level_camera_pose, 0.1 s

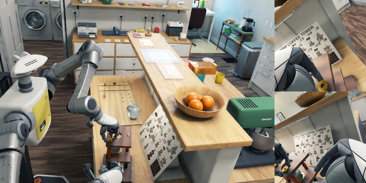R -57 798 720, -27 50 82, 95 0 31, 19, tips 16 33 134, 25 69 135, 6 68 135, -11 69 131. L -68 811 902, 0 100 1, -96 0 -29, 10, tips 15 -31 134, 16 -69 135, 7 -47 80, -11 -44 71. Base. Camera 1888, 4 50 86, 100 -8 0
R486700430473550582595500531019t500500500i500500500m500500500r500500500 L483703476500600501404500471010t500500500i500500500m500500500r500500500 B500500500

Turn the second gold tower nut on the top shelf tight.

L483703475500600501400500494000t501485496i503516495m500500496r500500497
